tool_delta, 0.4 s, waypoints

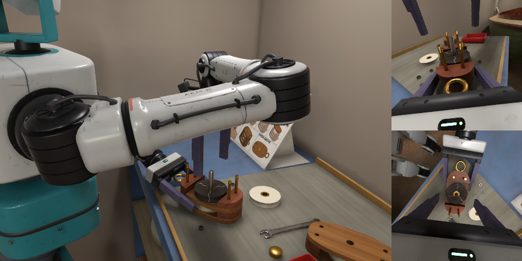R 46 401 757, 0 100 0, 60 0 80, 110. L 24 519 773, 76 31 -57, -60 0 -80, 98. Base. Camera 552, 0 38 93, 100 -1 0

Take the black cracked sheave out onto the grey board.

R500500581500500500500 L500500500500500500490
